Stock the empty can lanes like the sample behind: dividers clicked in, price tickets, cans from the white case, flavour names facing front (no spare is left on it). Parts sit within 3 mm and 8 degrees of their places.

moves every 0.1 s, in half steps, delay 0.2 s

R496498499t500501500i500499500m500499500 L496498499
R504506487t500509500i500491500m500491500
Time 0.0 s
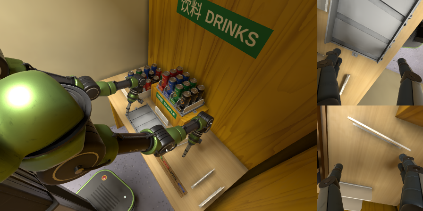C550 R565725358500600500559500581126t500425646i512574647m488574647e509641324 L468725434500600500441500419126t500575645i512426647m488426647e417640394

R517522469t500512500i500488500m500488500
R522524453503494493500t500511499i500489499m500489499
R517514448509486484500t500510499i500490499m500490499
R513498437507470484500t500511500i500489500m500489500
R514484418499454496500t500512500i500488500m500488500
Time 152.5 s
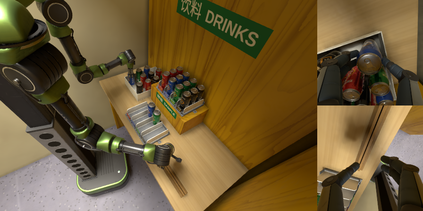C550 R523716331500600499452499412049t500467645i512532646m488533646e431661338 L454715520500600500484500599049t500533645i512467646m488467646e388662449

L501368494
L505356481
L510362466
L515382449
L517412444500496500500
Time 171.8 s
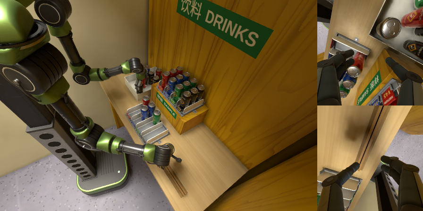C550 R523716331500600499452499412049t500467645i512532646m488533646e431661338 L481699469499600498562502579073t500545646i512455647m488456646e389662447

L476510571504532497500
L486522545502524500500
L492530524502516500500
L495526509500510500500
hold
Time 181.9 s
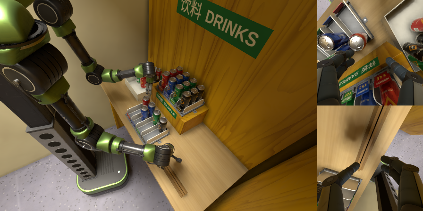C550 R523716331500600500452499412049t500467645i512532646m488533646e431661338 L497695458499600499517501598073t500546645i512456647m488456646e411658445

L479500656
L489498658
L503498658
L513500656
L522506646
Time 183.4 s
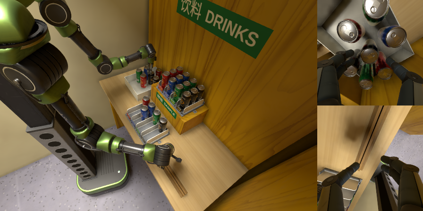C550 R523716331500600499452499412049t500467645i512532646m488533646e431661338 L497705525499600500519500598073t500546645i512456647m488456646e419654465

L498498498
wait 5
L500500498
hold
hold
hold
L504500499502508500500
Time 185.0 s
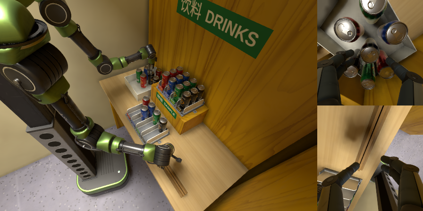C550 R523716331500600499452499412049t500467645i512532646m488533646e431661338 L499706524500600500526500597073t500546645i512456647m488456646e418654465

hold
L496514499498500498500t500494500i500505500m500505500
L496528499
L496544499t500494500i500505500m500505500
L498546500t500495500i500505500m500505500
L498540500t500495500i500505500m500505500
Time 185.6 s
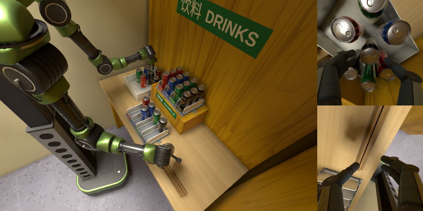C550 R523716331500600499452499412049t500467645i512532646m488533646e431661338 L499709524500600500526500597064t500541645i512459647m488460646e418654465

L498528500t500495500i500505500m500505500
Lt500495500i500505500m500505500
L498506498t500495500i500505500m500505500
Lt500500501i500501500m500500501
Lt500493499i500506499m500505499
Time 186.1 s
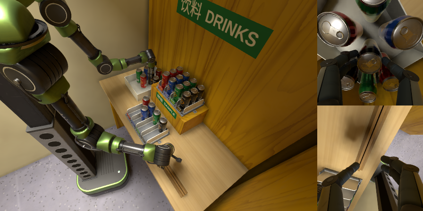C550 R523716331500600499452499412049t500467645i512532646m488533646e431661338 L499715524500600500526500597052t500535645i512465647m488466646e418654465

Lt500484496i500511498m500511498
Lt500478493i500516496m500516496
Li500516497
Li500518496m500517496
Lt500480495
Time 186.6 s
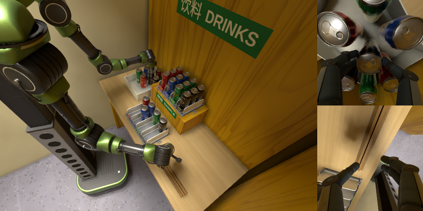C550 R523716331500600499452499412049t500467645i512532646m488533646e431661338 L499716524500600500526500597049t500532645i512466646m488467646e418654465

hold
L498484500
L498458500
L498420500
L498384500
L498358500
L498344498
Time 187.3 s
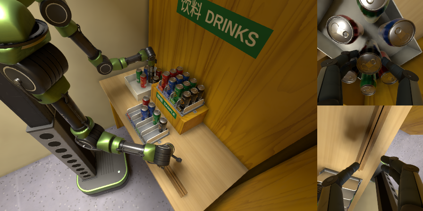C550 R523716331500600499452499412049t500467645i512532646m488533646e431661338 L499708524500600500526500597049t500532644i512466646m488467646e418654465

L497352496
L497372492
L495402481500506500500
L489432461500512500500
L482460432500524500500
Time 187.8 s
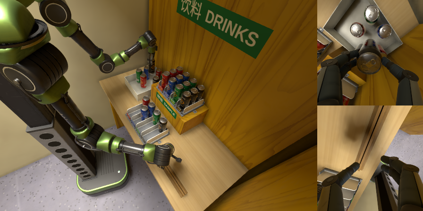C550 R523716331500600499452499412049t500467645i512532646m488533646e431661338 L498679524501600500526500596049t500532644i512466646m488467646e421653467

L475480403500532500500
L468492374500542502500
L462496354500546502500
L462498342498550500500
L467498335498550500500
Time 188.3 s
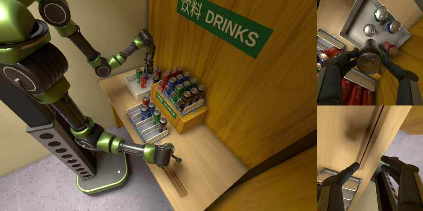C550 R523716331500600499452499412049t500467645i512532646m488533646e431661338 L494672506500600500546499589049t500532644i512466646m488467646e417656461

L479498333498552500500
L493498333498554500500
L509498334498556500500
L523498333498556500500
L534498336498556500500
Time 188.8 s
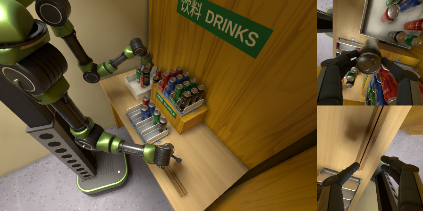C550 R523716331500600499452499412049t500467645i512532646m488533646e431661338 L490672471500600500576500565049t500532644i512466646m488467646e403660450

L538498335498554500500
L538498335498554500500
L538496335498554500500
L538496335498554500500
L538496335498554500500
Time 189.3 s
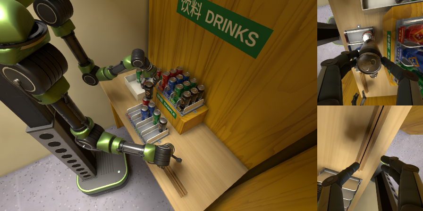C550 R523716331500600499452499412049t500467645i512532646m488533646e431661338 L497673436499600501595500530049t500532644i512466646m488467646e406660444

L537498339498552500500
L536496347498548498500
L531500367498544498500
L526506392498538498500
L517522424498528500500
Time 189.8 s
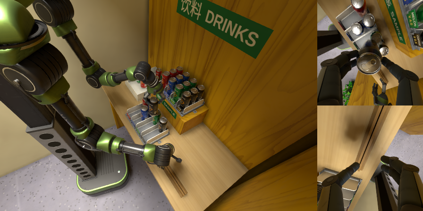C550 R523716331500600499452499412049t500467645i512532646m488533646e431661338 L505673402499600501600501492049t500532644i512466646m488467646e416656435

L510546454
L504574475
L500602490
L500614498498500498500
L498612502
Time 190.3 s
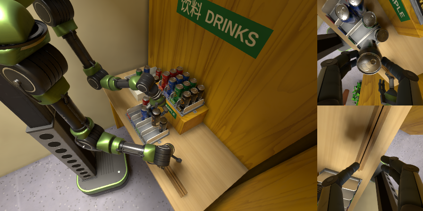C550 R523716331500600499452499412049t500467645i512532646m488533646e431661338 L509682388499600501597501477049t500532644i512466646m488467646e420654429

L498596502
L496578503
L496552501
L496526501
hold
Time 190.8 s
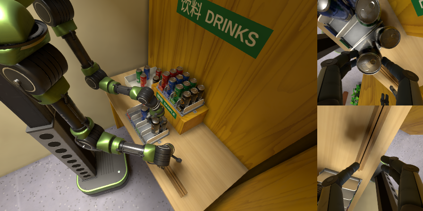C550 R523716331500600499452499412049t500467645i512532646m488533646e431661338 L509704388499600500597501477049t500532644i512466646m488467646e416656432

hold
hold
hold
L498496502
hold
L499496504
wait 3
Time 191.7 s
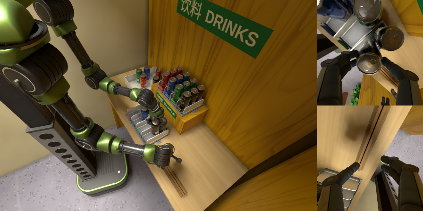C550 R523716331500600499452499412049t500467645i512532646m488533646e431661338 L509706388499600500597501477049t500532644i512466646m488467646e415656432

L497504505
L499512508
L499524508
L499530504
L496532503
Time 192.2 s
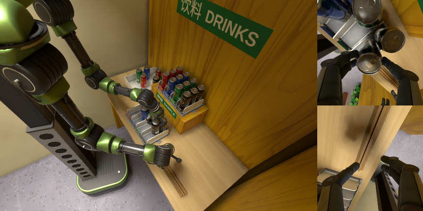C550 R523716331500600499452499412049t500467645i512532646m488533646e431661338 L509708389499600500597501477049t500532644i512466646m488467646e415656432

L496526501
hold
hold
hold
L496502503t500485497i500513498m500513497
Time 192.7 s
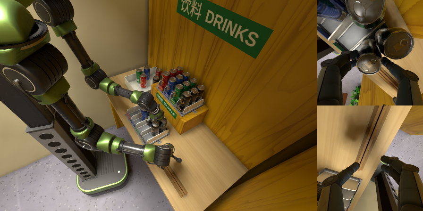C550 R523716331500600499452499412049t500467645i512532646m488533646e431661338 L509714389499600500597501477049t500532644i512466646m488467646e415656432

L498504502t500495499i500505499m500505499
L496502503t500501500i500499500m500499500
L496496503t500502500i500498500m500498500
L496476503t500502500i500496500m500496500
L496452503500498500500t500503500i500496500m500496500
L497422507500490500500t500510500i500491500m500491500
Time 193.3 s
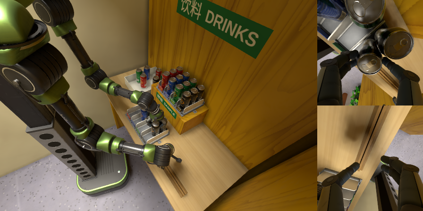C550 R523716331500600499452499412049t500467645i512532646m488533646e431661338 L509714389499600500597501477053t500535645i512465646m488466646e415656432

L495404515500482500500t500511500m500492500
L492402536500474500500t500507500
L490412559500472500500t500502501
L487434575500470500500
L487454586500466500500
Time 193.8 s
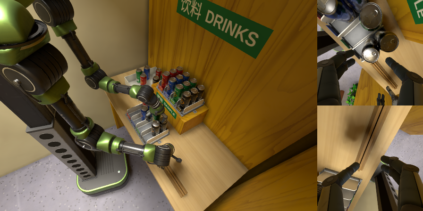C550 R523716331500600499452499412049t500467645i512532646m488533646e431661338 L509699391500600499599500485072t500546645i512456646m488457646e415656432

L484470596502454502500
L483482611502440502500
L480488629502436500500
L477494646502438500500
L475498659502444500500
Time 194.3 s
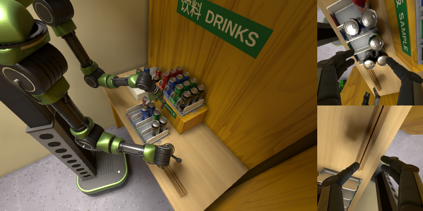C550 R523716331500600499452499412049t500467645i512532646m488533646e431661338 L506689410499600499599501515073t500546646i512456646m488456646e412658437

L474498663502446500500
L474500663500446500500
L476500663502446500500
L476500663502446502500
L476498663502446502500
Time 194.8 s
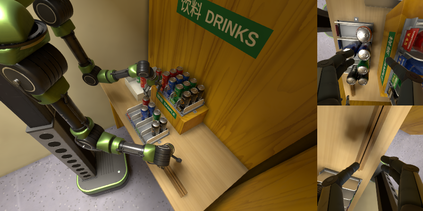C550 R523716331500600499452499412049t500467645i512532646m488533646e431661338 L502688443500600499583501555073t500546646i512456646m488456646e406660444

L476498663502446500500
L476498661502446500500
L476498663502446500500
L476498663502446500500
L474500663502446500500
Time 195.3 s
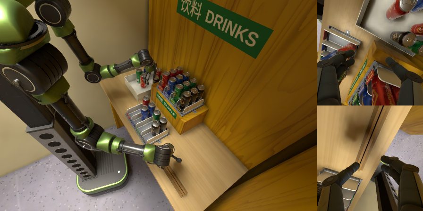C550 R523716331500600499452499412049t500467645i512532646m488533646e431661338 L497688477500600499555501584073t500546646i512456646m488456646e406660450

L476500661502446500500
L476500654502442502500
L477502644502438502500
L481504623502440500500
L483510600502446500500
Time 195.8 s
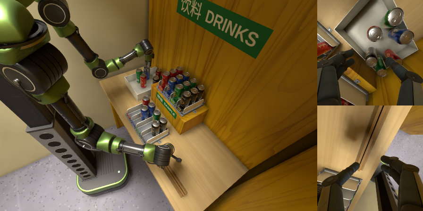C550 R523716331500600499452499412049t500467645i512532646m488533646e431661338 L492688511500600499517501599073t500546646i512456646m488456646e413657460

L485522590502460500500
L485534586502470500500
L488548571502478500500
L491560550500480500500
L495562527500486500500
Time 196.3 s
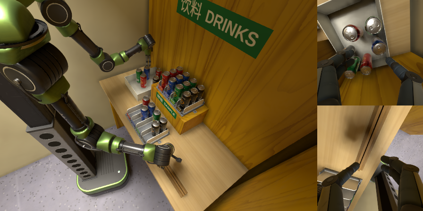C550 R523716331500600499452499412049t500467645i512532646m488533646e431661338 L489692535500600500481500598073t500546646i512456646m488456646e421652470

L496554511
L498536502
hold
hold
hold
